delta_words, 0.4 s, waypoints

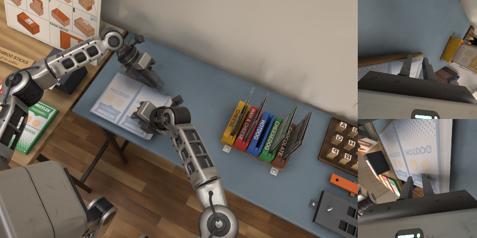R -133 863 390, -60 73 33, 65 68 -33, 23. L -76 854 515, 60 74 -29, 66 -67 -34, 27. Base. Camera 906, 0 91 41, 100 0 0

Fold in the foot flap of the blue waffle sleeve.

R left 1 down 18 near 3 tipnear 1 tipright 1 open 3 L left 4 down 29 near 12 tipnear 1 close 1 B500500500
